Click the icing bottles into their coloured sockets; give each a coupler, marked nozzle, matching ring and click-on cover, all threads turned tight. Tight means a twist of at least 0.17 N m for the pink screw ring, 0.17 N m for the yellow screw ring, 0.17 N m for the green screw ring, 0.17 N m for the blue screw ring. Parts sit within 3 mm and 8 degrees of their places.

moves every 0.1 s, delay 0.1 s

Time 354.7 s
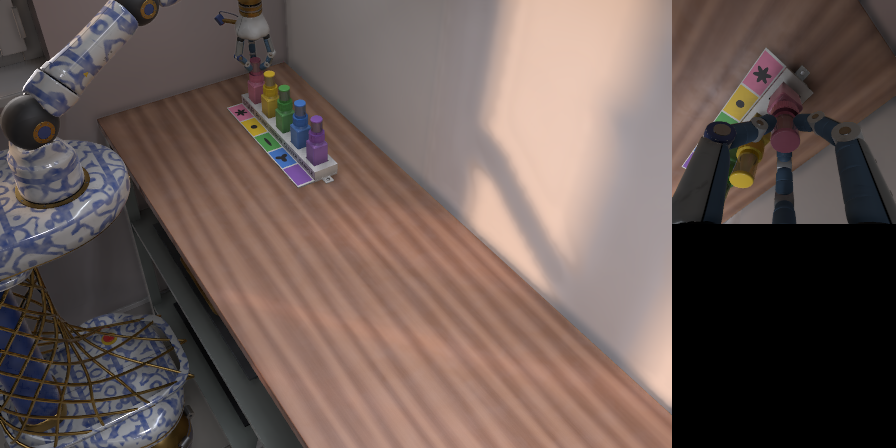C544 R452743663501600500574499568022t500483646i516510646m482511645e398671604

R501514500
hold
hold
R500516500t500521489i473484483m527485484
R500517500t500529481i464479471m536479472
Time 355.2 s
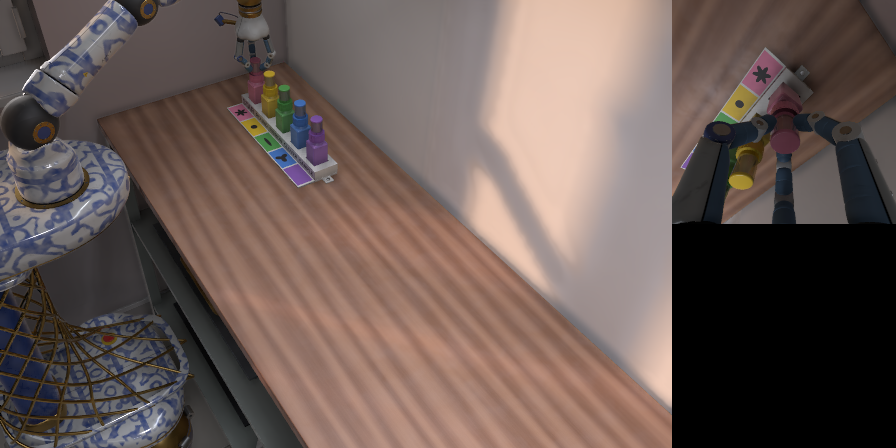C544 R452743663501600501574499568022t500483645i516510645m482510645e398671604

Rt500530480i463478469m537479470
R501516500t500530480m537478470
hold
hold
R501505500
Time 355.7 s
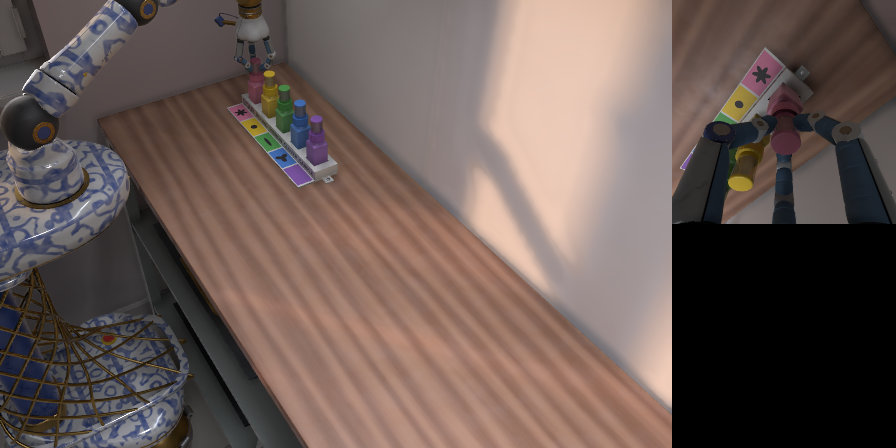C544 R452743663501600501574498568021t500484645i516510645m482510644e398671604

R501497500
R500496500
R500497500
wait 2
R500499500t500524486i470483479m530483480
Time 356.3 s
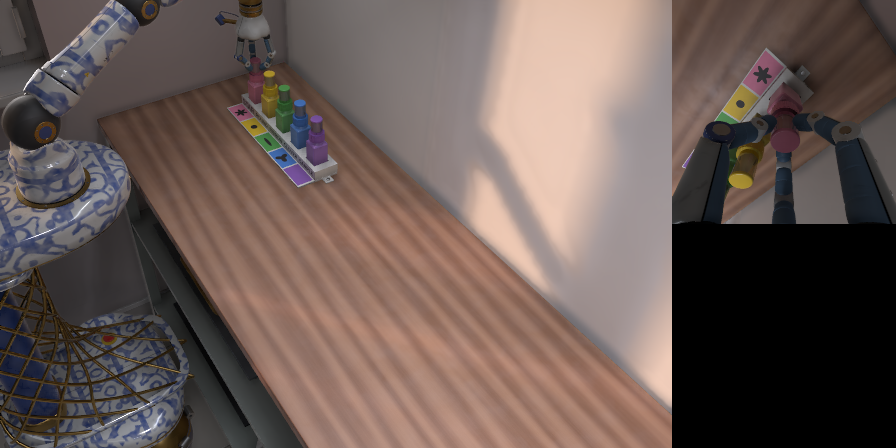C544 R452743663500600500574500568022t500483645i517509645m482510645e398671604

Rt500509496i489494495m511494495
R500500500t500499500i500500501m500500501
Rt500499500i501500500m499500500
Rt500499499i501501499m499501499
Rt500499499i501501499m499501499
Ri501501499
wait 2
R499500500
hold
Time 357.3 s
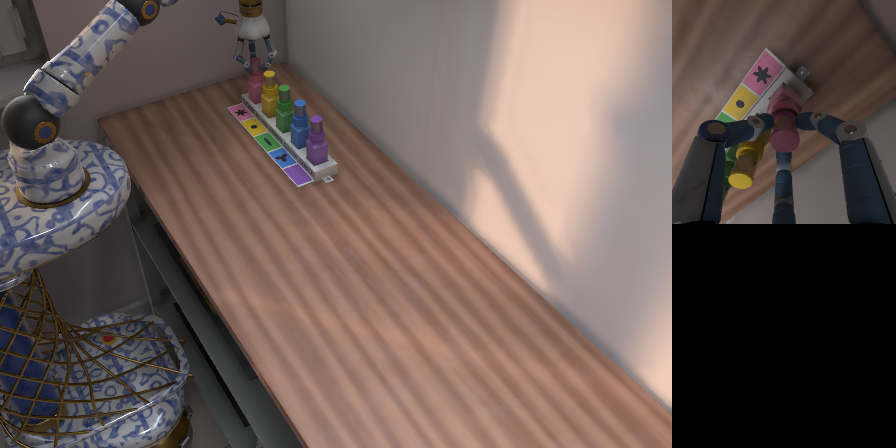C544 R452743663500600500574500568029t500479645i519511645m479512645e398671604

hold
hold
R500488500500496500500
R498475498500491500500
R490465488501486500500
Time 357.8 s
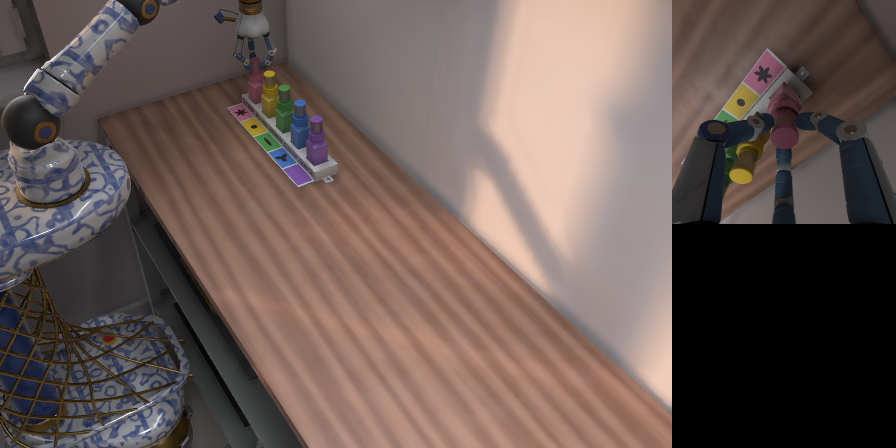C544 R452738663500600500569500572029t500479645i519511645m479512645e397670603

R480462477501482500500t500496500i503501500m497501500
R472464467500480500500t500489501i509505501m491505501
R468471463499480500500t500484501i512507501m488507501
R465478461499480501500t500487501i510506501m491506501
